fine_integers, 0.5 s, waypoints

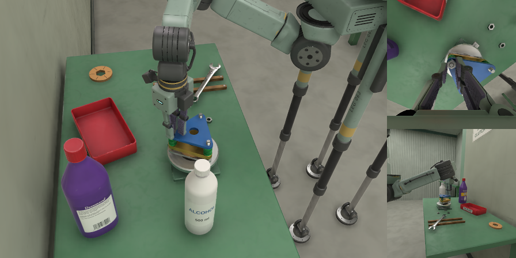R 685 157 141, 0 0 -100, -85 -53 0, 18. Base. Camera 847 765 816, -22 -64 -73, -95 31 2
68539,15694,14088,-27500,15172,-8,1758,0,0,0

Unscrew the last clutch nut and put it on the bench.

68415,15313,14288,-31407,355,-15,1193,22,9,1
